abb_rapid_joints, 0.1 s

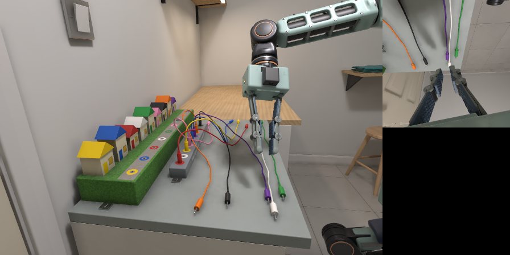R joints -5 14 -5 86 38 81 71, 504 176 104, 0 59 -81, -98 -18 -13, 21. Torso joints 44. Base. Camera 559 659 303, 21 -93 -31, -98 -21 -5
MoveAbsJ [-5.4,14.4,-5.1,85.8,37.9,81.4,71.5], vmax, fine, tool0;
g_MoveTo 20.6;
Set_torso [43.7];
Set_base [0.0,0.0,0.0];

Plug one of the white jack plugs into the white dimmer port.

MoveAbsJ [-4.0,15.8,-4.9,91.6,45.0,79.0,73.2], vmax, fine, tool0;
Set_base [0.0,-0.1,0.0];
